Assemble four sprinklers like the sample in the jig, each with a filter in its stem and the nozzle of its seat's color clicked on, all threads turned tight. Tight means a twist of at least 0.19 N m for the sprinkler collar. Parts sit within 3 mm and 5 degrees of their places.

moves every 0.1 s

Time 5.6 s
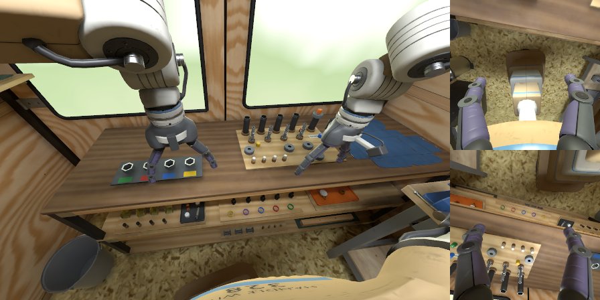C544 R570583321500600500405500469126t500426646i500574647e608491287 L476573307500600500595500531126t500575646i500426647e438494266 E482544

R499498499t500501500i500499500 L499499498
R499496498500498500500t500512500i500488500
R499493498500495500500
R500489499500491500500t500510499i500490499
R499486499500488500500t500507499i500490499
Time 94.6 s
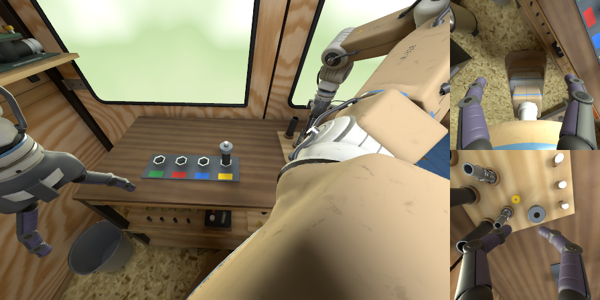C545 R590600376501600499460499408043t500470646i500530646e592504326 L438572279500600500562500579126t500575646i500426647e428494224 E448545

R528538505501496500500
R517542502501497499500
R507536500
R502526499
R500512499
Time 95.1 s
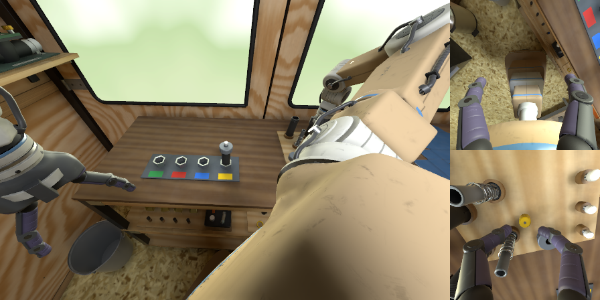C545 R598619378500600499465499406043t500470646i500530646e594515331 L438572279500600500562500579126t500575646i500426647e428494224 E448545

hold
R500499499501500500500
hold
hold
R500507498t500505500i500495500
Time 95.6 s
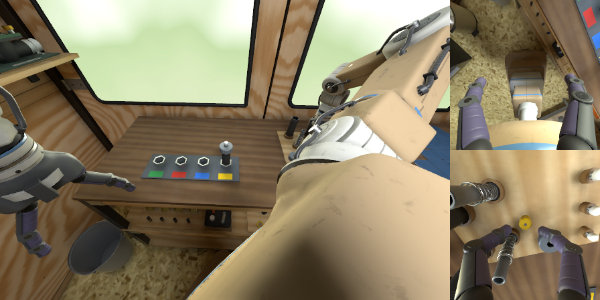C545 R598620378501600500465500406043t500470646i500530646e594516332 L438572279500600500562500579126t500575646i500426647e428494224 E448545

R500515498
R500518498t500501500i500499500
R500517498t500504499i500495499
R500510498501501500500t500501500i500500501
Rt500504499i500494499
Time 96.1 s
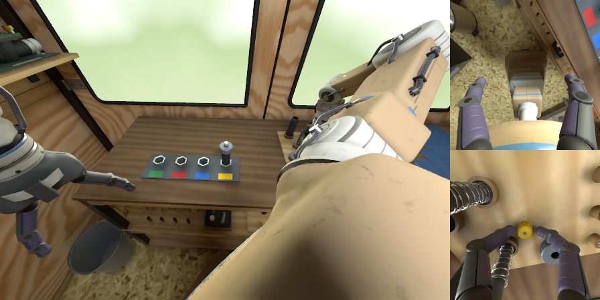C545 R598628378500600500464500407032t500475646i500524646e594521334 L438572279500600500562500579126t500575646i500426647e428494224 E448545

Rt500499500i500500501
hold
R500498499
Ri500501500
Rt500504501i500494500
hold
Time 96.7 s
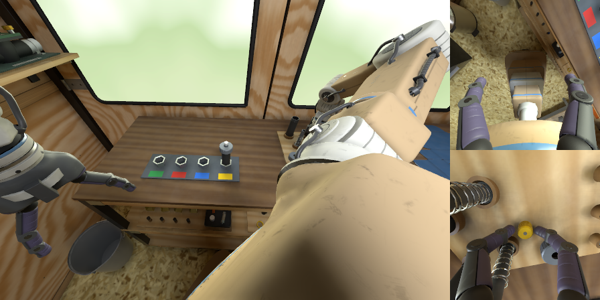C545 R598628378500600500464500407028t500477646i500522647e594521334 L438572279500600500562500579126t500575646i500426647e428494224 E448545

Rt500505500
Rt500506500i500494500
Rt500506500i500494500
Rt500505498i500492497
Rt500514493i500477489
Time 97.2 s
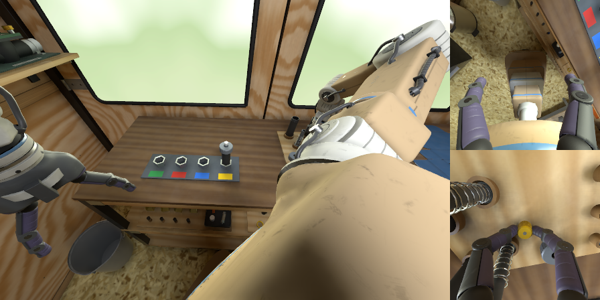C545 R598628378500600500464500407020t500481646i500517647e594521334 L438572279500600500562500579126t500575646i500426647e428494224 E448545

Rt500523488i500465480
R500493499t500526487i500463478
R500482499
R498468498500499500500
R495456497500498500500
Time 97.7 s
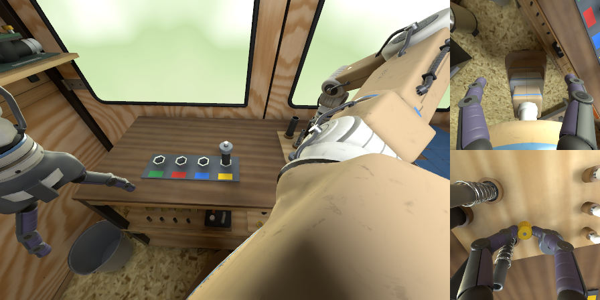C545 R598620378501600500465501406017t500482645i500516646e594516332 L438572279500600500562500579126t500575646i500426647e428494224 E448545

R488450496500496500500
R478451494500493500500
R467456492499490501500
R460464491499488501500
R454471490499486501500
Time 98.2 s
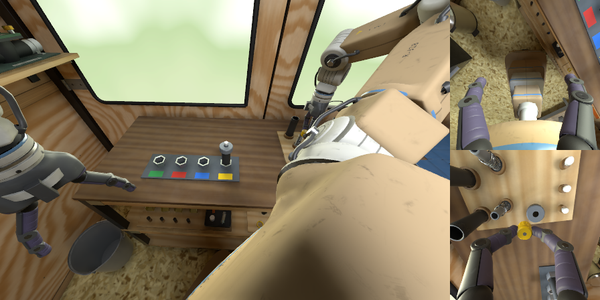C545 R583598375501600501480501402017t500482645i500516646e591502325 L438572279500600500562500579126t500575646i500426647e428494224 E448545

R452478488499485501500
R450482488499484501500
R448485488500483500500
R447489488500483501500
R446491487499483501500
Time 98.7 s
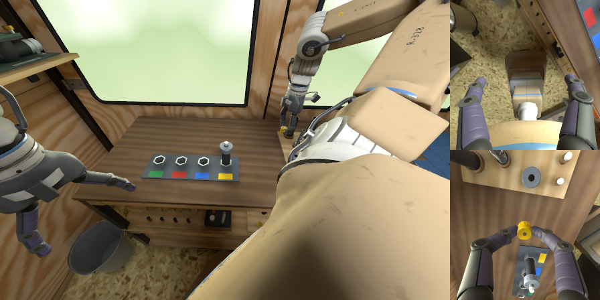C545 R557590369501600501509501400017t500482645i500516646e585495326 L438572279500600500562500579126t500575646i500426647e428494224 E448545

R446491487499484501500
R446491487499483501500
R447491488500483501500
R446491488500483501500
R446491488500483501500
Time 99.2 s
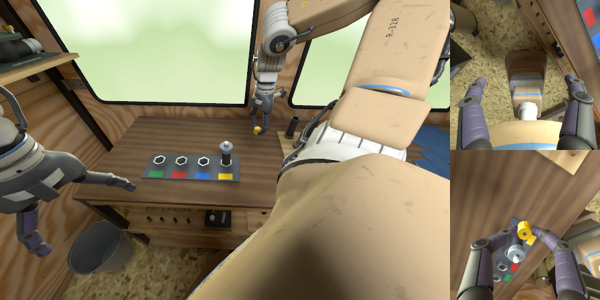C545 R529586363501600501539500408017t500482645i500516646e571492333 L438572279500600500562500579126t500575646i500426647e428494224 E448545

R446491488499484501500e463495513
R448491488499484501500e466502516
R449491488499484501500e466505515
R457496489500487502500e471507513
R471504492500491501500e479508511
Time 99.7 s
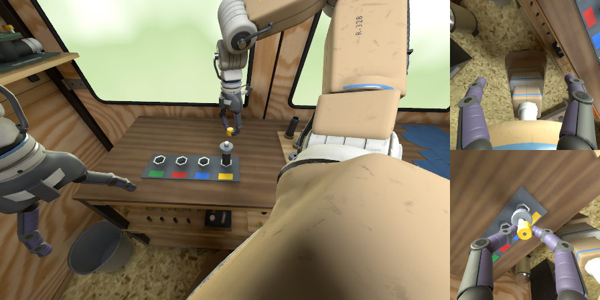C545 R504584358501600500562500421017t500482645i500516646e554492339 L438572279500600500562500579126t500575646i500426647e429494224 E448545

R486506496500495501500
R496503498
hold
hold
hold
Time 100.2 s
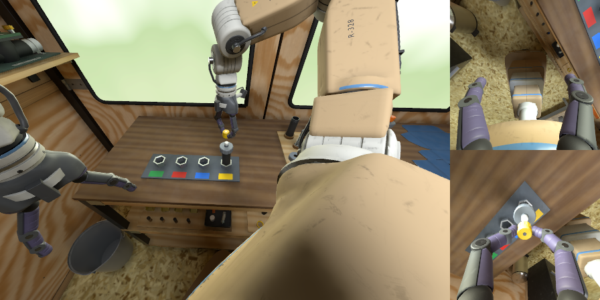C545 R502586358500600500564500423017t500482645i500516646e551493341 L438572279500600500562500579126t500575646i500426647e429494224 E448545

R501507499
R501516499
R501520499
R501517499500500500500
R501513499
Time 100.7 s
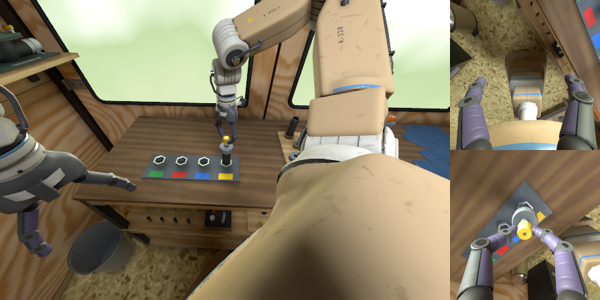C545 R502594358501600499564499423017t500482645i500516646e549496344 L438572279500600500562500579126t500575646i500426647e429494224 E448545

R501510498
R501509498
R501508499
R501509499
R501510499
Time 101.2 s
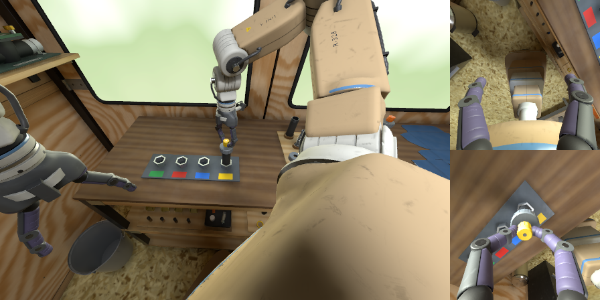C545 R502598358500600500564500423017t500483645i500516646e548499346 L438572279500600500562500579126t500575646i500426647e429494225 E448545

R502509499
R502504499
R501497498
R501490498
R500483498
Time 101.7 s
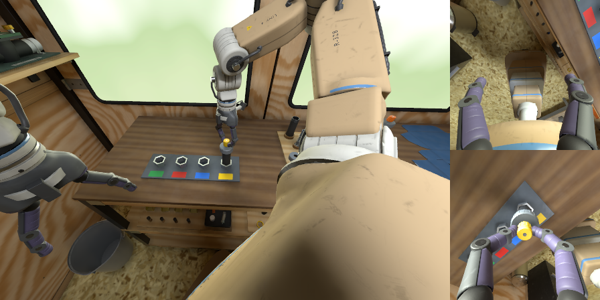C545 R503596358500600500564499423017t500482645i500516646e549498345 L438572279500600500562500579126t500575646i500426647e429494224 E448545

R500481498500500500500
R500486498
hold
hold
hold
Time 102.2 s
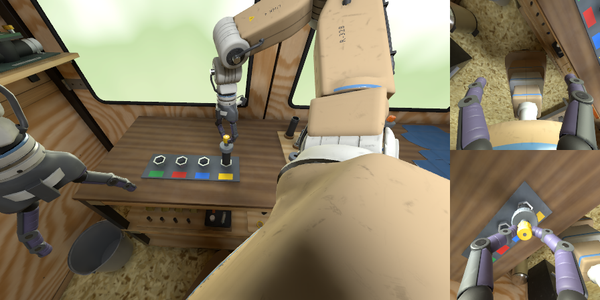C545 R503592358500600499564499423017t500482645i500516646e550496343 L438572279500600500562500579126t500575646i500426647e429494224 E448545

hold
hold
R500497498
R500497497
hold
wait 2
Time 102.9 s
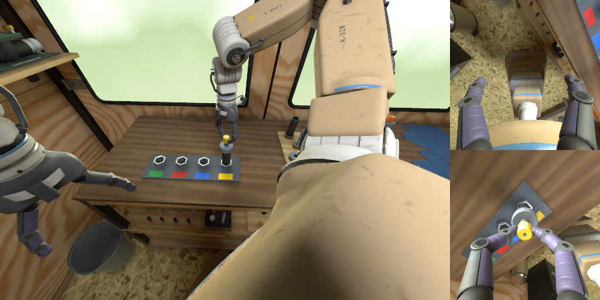C545 R502592358500600499564499423017t500482645i500516646e550496343 L438572279500600500562500579126t500575646i500426647e429494224 E448545

R501504499
R501510499
R501512499
R501510499
R500506499
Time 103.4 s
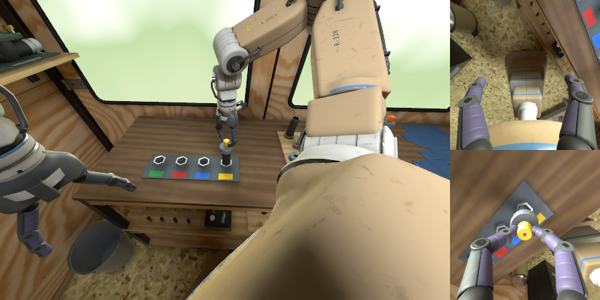C545 R503598358501600499564499423017t500482645i500516646e549498345 L438572279500600500562500579126t500575646i500426647e429494224 E448545

hold
hold
R501498498
Rt500519492i500471486
Rt500507498i500489497
R500498499t500499500i500501500
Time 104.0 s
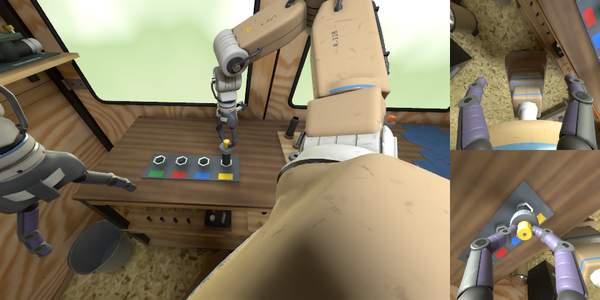C545 R503598358500600499564499423018t500481646i500517646e549499345 L438572279500600500562500579126t500575646i500426647e429494224 E448545

R500497499t500497500i500503500
R500495499t500496499i500504499
R500487498t500483500i500518500
R502479499t500483500i500518500
R514473503501498499500t500489500i500513500
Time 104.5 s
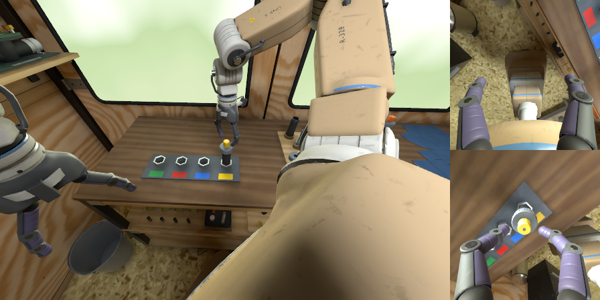C545 R503592358500600500564500423052t500465645i500533646e550496344 L438572279500600500562500579126t500575646i500426647e429494224 E448545

R528473508502497497500t500497500
R541481512503496497500
R548492515503495496500
R552499517504494495500
R552499517504494495500
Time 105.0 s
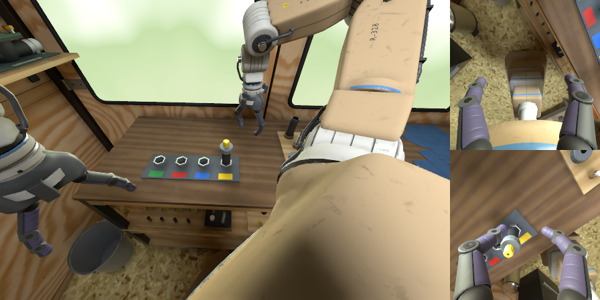C545 R526586366506600505570500429055t500464646i500536646e565495339 L438572279500600500562500579126t500575646i500426647e428494224 E448545

R552499516504494495500
R552499516505494495500e524500487
R553499516505494495500e522498485
R553499517505495495500e521500485
R553499517505495496500e521503486
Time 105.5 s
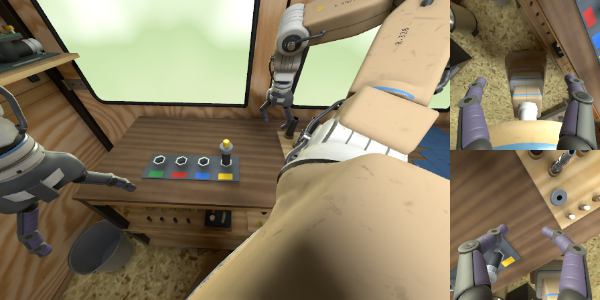C545 R553587376511599513577500436055t500464646i500536646e580497332 L438572279500600500562500579126t500575646i500426647e428494224 E448545

R554499517505494496500
R553498517506494496500
R552499517506494495500e518506488
R553499517506494495500
R553499517505494496500
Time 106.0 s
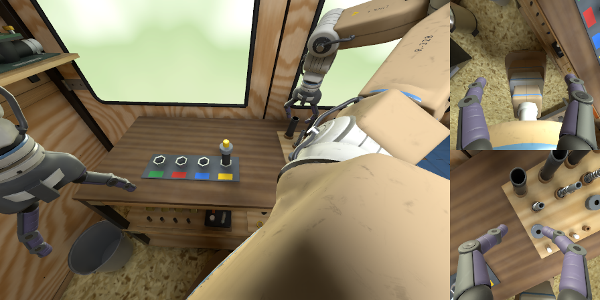C545 R580588385515596522584500445055t500464646i500536646e590499324 L438573279500600500562500579126t500575646i500426647e428494224 E448545

R553498516505495496500
R554498516506495496500
R554498517506495497500
R552498517506494497500
R553499517506494497500
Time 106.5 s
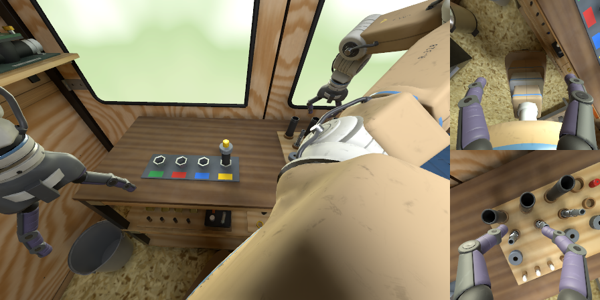C545 R606588395516593532589500454055t500464646i500536646e595502320 L438573279500600500562500579126t500575646i500426647e428494224 E448545

R552499516506494497500
R554498517506494497500
R552499517506495497500
R548506515506495497500
R541514513506495497500
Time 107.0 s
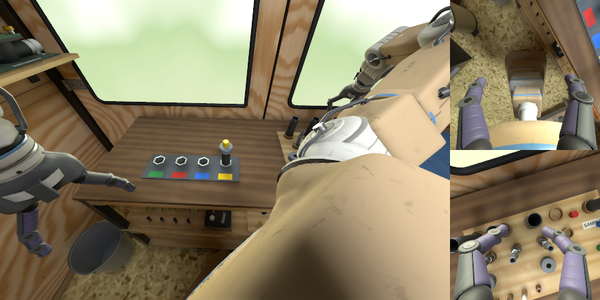C545 R633591404516590541593501463055t500464646i500536646e598510323 L437573279500600500562500579126t500575646i500426647e428494224 E448545

R527518508
R511517503
R502510500
hold
hold
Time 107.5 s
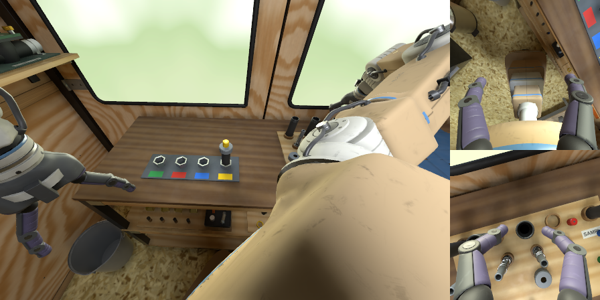C545 R637597405516588544593500464055t500464646i500536646e599517325 L437573279500600500562500579126t500575646i500426647e427494224 E448545

hold
R500509499t500505500i500495500
R501518499501499499500
R500522499
R500518498t500505500i500491499
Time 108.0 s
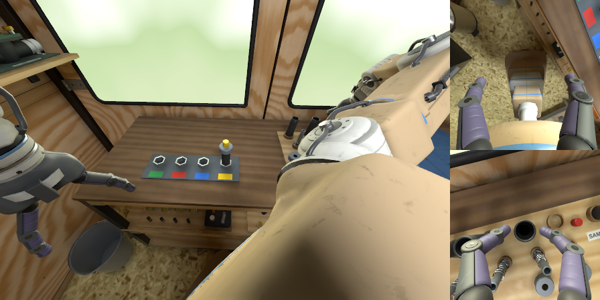C545 R637605405517588544594500465046t500468646i500531646e600521326 L437573279500600500562500579126t500575646i500426647e427494224 E448545

R500511498t500500501i500499500
Rt500507499i500490498
Rt500499500i500503501
hold
hold
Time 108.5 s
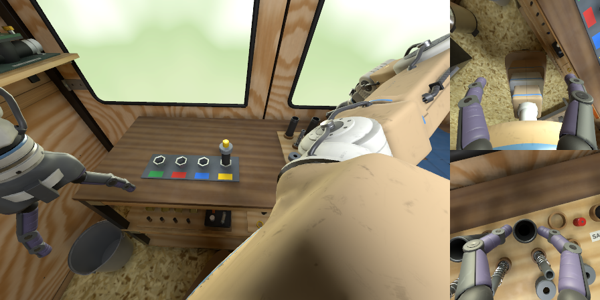C545 R638607405517588545594500465042t500470646i500529647e601522327 L437573279500600500562500579126t500575646i500426647e427494224 E448545

Rt500504500i500495500
Ri500495500
Ri500495500
Rt500504500i500495500
Rt500504500i500495500
Rt500502500i500496499
Rt500507498i500487496
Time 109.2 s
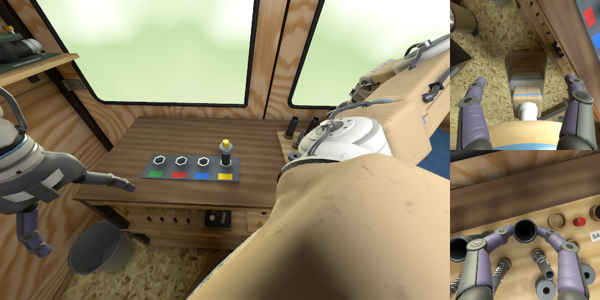C545 R638606405517588545594500465033t500475646i500524647e601522327 L437573279500600500562500579126t500575646i500426647e428494224 E448545

Rt500513495i500479492
R500496499t500515494i500477491
R500486499t500516494i500477491
R500474498t500515495
R499460497
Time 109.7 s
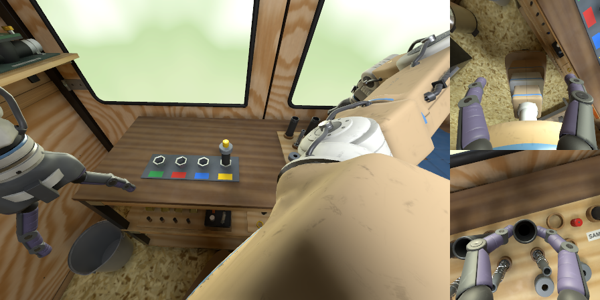C545 R638602405517588545594500465030t500476645i500523646e600519326 L437573279500600500562500579126t500575646i500426647e427494224 E448545

R499449498
R494444497
R488445496500498500500
R476450493500495501500e490472489
R465458491500493501500e492474484
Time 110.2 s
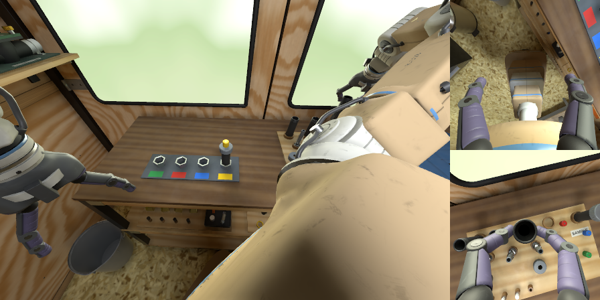C545 R632575404516588545595499468030t500476645i500523646e596503320 L437572279500600500562500579126t500575646i500426647e428494224 E448545

R456468489500492501500
R451477487499491500500
R447485486499490501500
R446491486500489501500
R446495486500489501500e504497487
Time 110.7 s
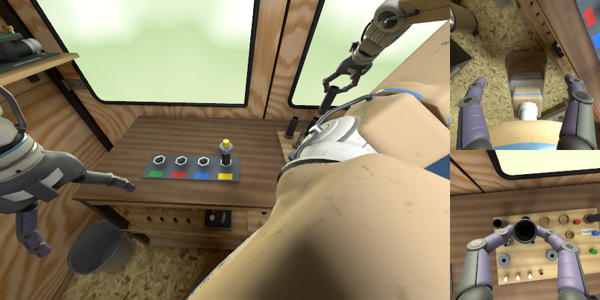C545 R607565399509588547599499483030t500476645i500523646e592492310 L438572279500600500562500579126t500575646i500426647e428494224 E448545

R444497486500489501500e511507491
R446498486499490501500e514514498
R444499486499489501500e514518504
R444500487499489501500e512520511
R444499487500489501500e508520517
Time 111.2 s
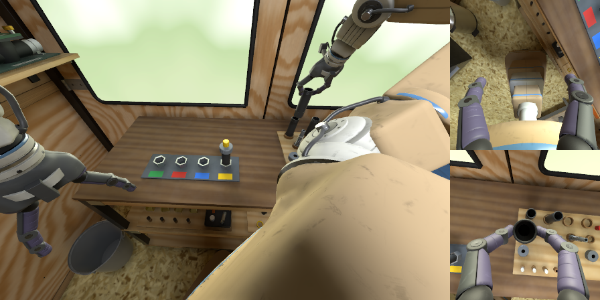C545 R578564392500588548600499502030t500476645i500523646e598498308 L438572279500600500562500579126t500575646i500426647e428494224 E448545

R444499487500490501500e501513518
R444499486499490501500e493503518
R445499486499489501500
R444498486500489501500
R445499486500489501500
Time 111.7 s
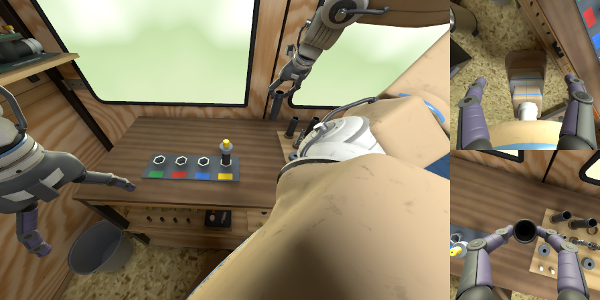C545 R549564386491588547598499520030t500476645i500523646e595499316 L438572279500600500562500579126t500575646i500426647e428494224 E448545

R446499485499489501500
R445499484499489501500
R446498484500490501500
R447498483500490501500
R446498481500489501500
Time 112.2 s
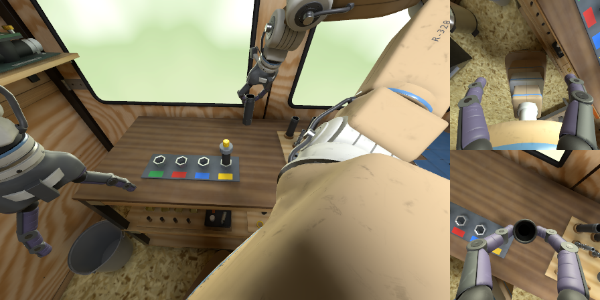C545 R521564378483588544593499538030t500476645i500523646e582492325 L438572279500600500562500579126t500575646i500426647e428494224 E448545

R447498480500489501500
R447498478500489501500e463488512
R448498476499490501500e464496517
R449500475499490501500e464500518
R452509475500490501500e463504519
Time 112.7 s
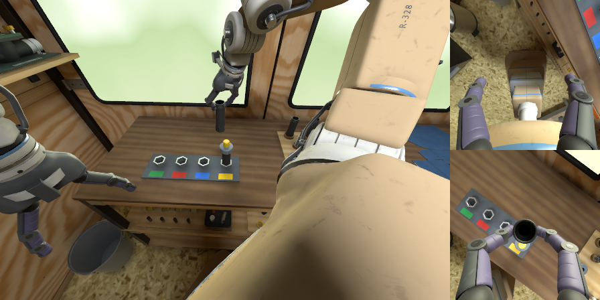C545 R494565368476589540584499554030t500476645i500523646e563487332 L438572279500600500562500579126t500575646i500426647e429494224 E448545

R456520477500491501500e461509520
R466534481500493501500e463516523
R476544487500495501500e467523525
R487550492500496501500e473529526
R494549496e478529522
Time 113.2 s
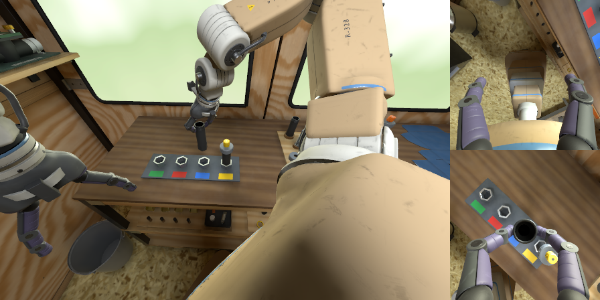C545 R478584359471589536578499563030t500476645i500523646e545495343 L438572279500600500562500579126t500575646i500426647e429494224 E448545

R499539497
R501526498
R501513499
hold
hold
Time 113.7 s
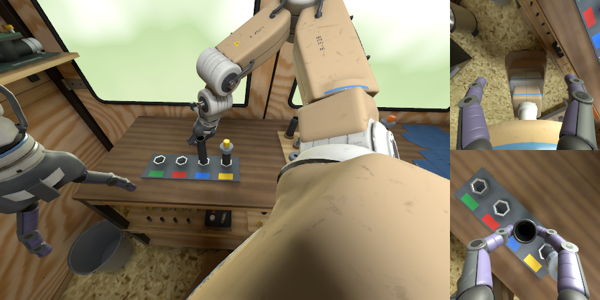C545 R478596359471588536577500563030t500476645i500523646e539502347 L438572279500600500562500579126t500575646i500426647e429494224 E448545

hold
hold
R500505498500499500500
R501513497501498500500
R501516498
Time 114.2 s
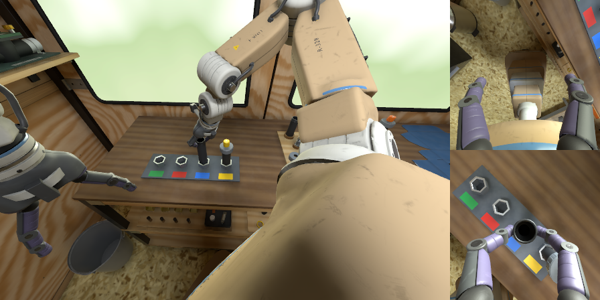C545 R478599359470588536576500564030t500476645i500523646e538503348 L438572279500600500562500579126t500575646i500426647e429494224 E448545

R500514498
R500513498
R501511498
R501507499
hold
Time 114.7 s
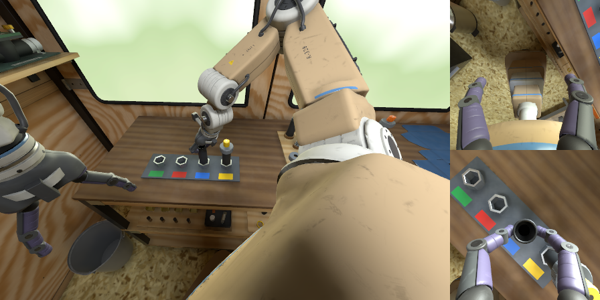C545 R478606359470588536576499565030t500476645i500523646e535507350 L438572279500600500562500579126t500575646i500426647e429494224 E448545

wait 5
R500499499
hold
hold
Rt500512497i500483495
R500498499t500504499i500494499
Rt500499500i500501500
R500496499t500497500i500503500
R500487498t500495500i500505500
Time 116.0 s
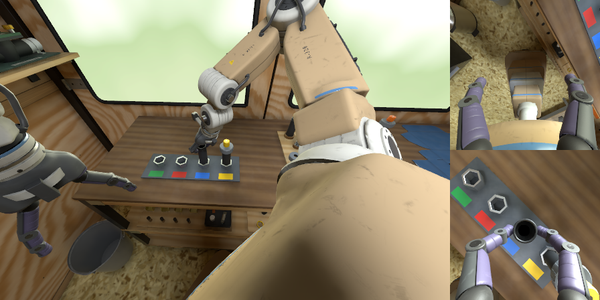C545 R478606359470588536576499565035t500473646i500525647e536507350 L438572279500600500562500579126t500575646i500426647e429494224 E448545

R502477499t500494500i500506500
R511468502500503500500t500496500
R523466508500506500500t500499500
R537475514499510500500i500501500e543499498
R546489518499512499500e546511502
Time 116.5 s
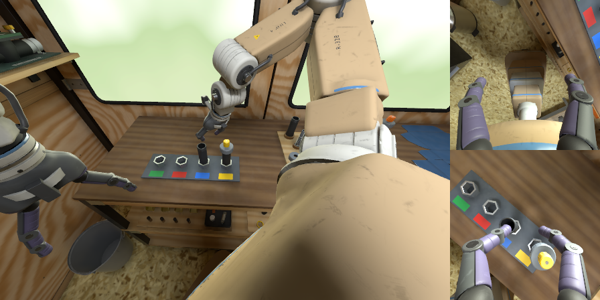C545 R489593364473588538582500557045t500469646i500530647e550502348 L438572279500600500562500579126t500575646i500426647e429494224 E448545

R551496519499513499500
R552498518500514499500
R553498515500514499500e543517492
R554498514500514498500e542512487
R554498513499514498500e538507482
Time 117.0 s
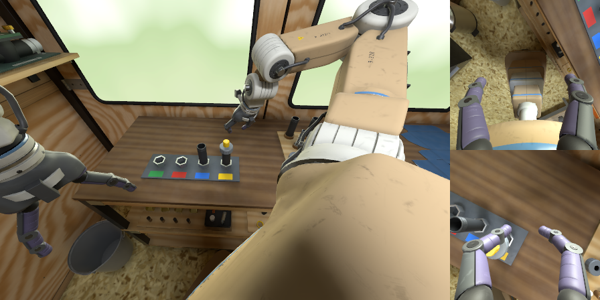C545 R516592373483589542593501536044t500469646i500530647e575512345 L438572279500600500562500579126t500575646i500426647e428494224 E448545

R555498512499515498500e535498477
R556498510499515499500e532492472
R557498509500515499500e529489469
R557498508500514499500e526491469
R555498507499514499500e523495472
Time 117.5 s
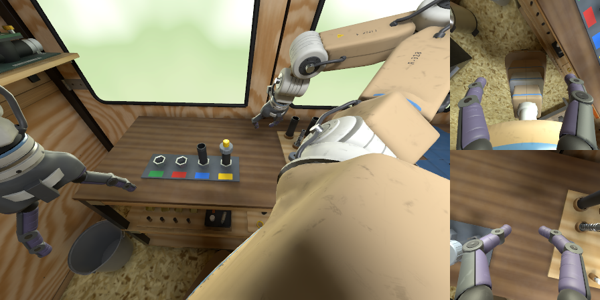C545 R545592378494590543599501512044t500469646i500530647e592509330 L438572279500600500562500579126t500575646i500426647e428494224 E448545

R556498506499514499500e520496472
R556498505499514499500
R556498505499514499500
R556498504499514500500
R556498503499514500500
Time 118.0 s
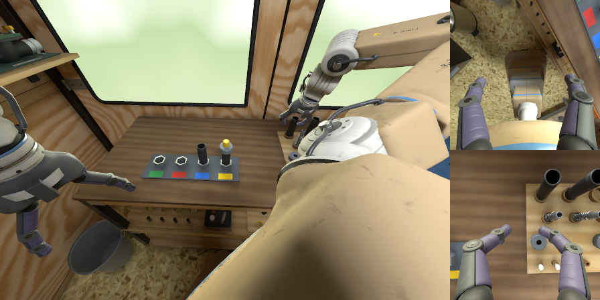C545 R574592382505591541599501487044t500469646i500530647e601507315 L438572279500600500562500579126t500575646i500426647e428494224 E448545

R554497502499514500500
R554497502499514499500
R555498502500514499500
R556498502500514500500
R555498502499514500500
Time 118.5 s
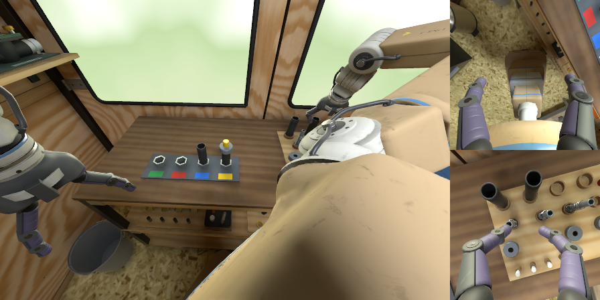C545 R603592383514592537593501463044t500469646i500530647e604506308 L438572279500600500562500579126t500575646i500426647e428494224 E448545

R554497503499514500500
R554498503499513499500
R556498502500514499500e501509509
R555499502500514500500
R551505502500513500500
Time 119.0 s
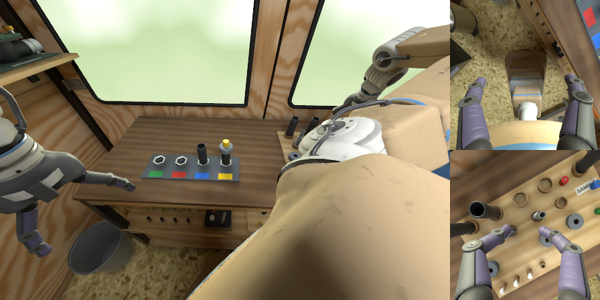C545 R631592385521593531581501441044t500469646i500530647e604509311 L438572279500600500562500579126t500575646i500426647e428494224 E448545

R543513502500510499500
R527518502500507499500
R511518500
R501512499
hold
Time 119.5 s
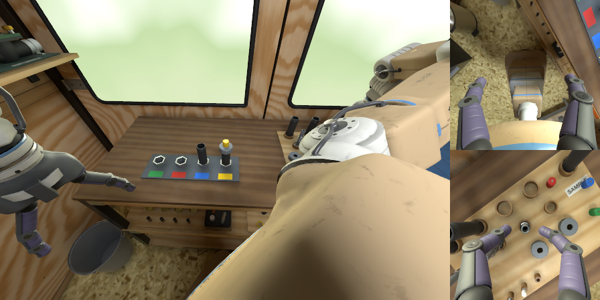C545 R641601386524593528576500435044t500469646i500530647e604516317 L437572279500600500562500579126t500575646i500426647e428494224 E448545

hold
hold
R500506499t500504500i500495500
R500512498
R500514498t500504500i500495500
